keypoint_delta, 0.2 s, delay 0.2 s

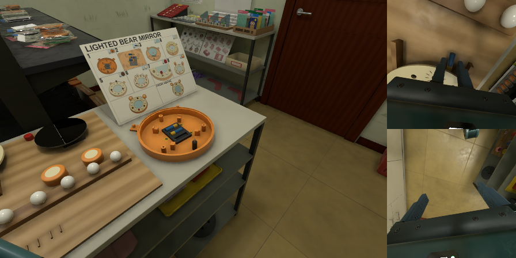R 415 239 112, 0 100 0, -96 0 30, 110. L -585 399 187, 0 100 0, -64 0 -76, 24. Base. Head 17 39. Camera 447, 0 63 78, 100 0 0

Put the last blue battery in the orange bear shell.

R500500500 L498522501500501500500501500 B500500500 E500500
